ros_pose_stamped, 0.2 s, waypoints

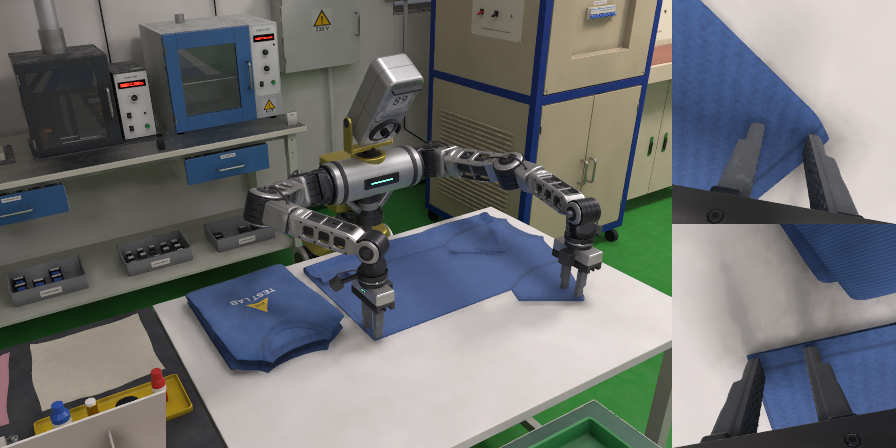R 502 -279 18, 0 0 -100, -100 1 0, 34. L 625 227 22, 0 0 -100, 100 -1 0, 34. Base. Camera 1514 -906 854, -79 43 -43, 49 87 -3
right_pose: {position: {x: 0.5022, y: -0.2788, z: 0.0178}, orientation: {x: 0.705, y: -0.709, z: 0.001, w: 0.002}}
right_gripper: {position: 0.0341}
left_pose: {position: {x: 0.6251, y: 0.2272, z: 0.0217}, orientation: {x: -0.710, y: -0.704, z: 0.001, w: 0.001}}
left_gripper: {position: 0.0336}
base: {forward: 0.0000, left: 0.0000, turn_left: 0.000}

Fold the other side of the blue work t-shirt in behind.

right_pose: {position: {x: 0.5022, y: -0.2788, z: 0.0138}, orientation: {x: 0.705, y: -0.710, z: 0.001, w: 0.001}}
left_pose: {position: {x: 0.6251, y: 0.2272, z: 0.0207}, orientation: {x: -0.710, y: -0.704, z: 0.001, w: 0.001}}
base: {forward: -0.0001, left: 0.0000, turn_left: 0.000}
